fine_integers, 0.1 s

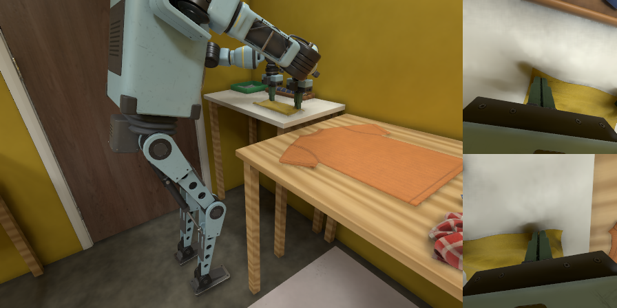R 538 -132 815, 0 0 -100, -1 -100 0, 2. L 551 60 815, -1 0 -100, -2 -100 0, 2. Base. Camera -293 -889 1127, 46 77 -44, 84 -54 -6
53833,-13188,81481,-31373,141,-38,219,55146,6033,81521,31367,-269,-111,174,0,0,0

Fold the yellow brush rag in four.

53844,-13390,81380,-31377,121,-26,1719,55195,6223,81412,31372,-248,-104,1674,1,-5,-2
